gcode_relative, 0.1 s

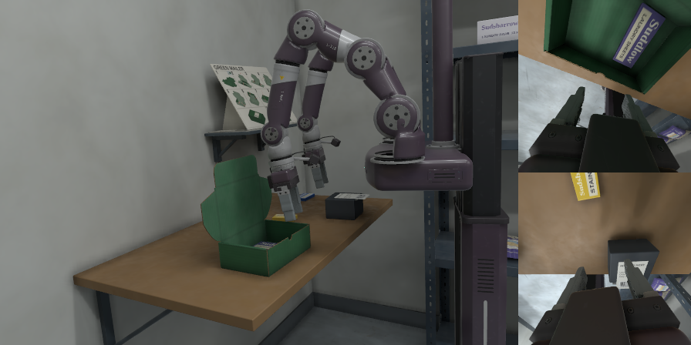R 329 -196 140, -18 0 -98, 0 -100 0, 70. L 333 203 137, -17 0 -99, 1 -100 0, 70. Base. Camera 36 1283 433, 33 -93 -16, -94 -33 -8

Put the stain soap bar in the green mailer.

T1 G91 G1 X-1.5 Y0.3 Z0.6
T2 G91 G1 X-1.5 Y0.3 Z0.5
M100 (base) 15.0 -5.2 0.1
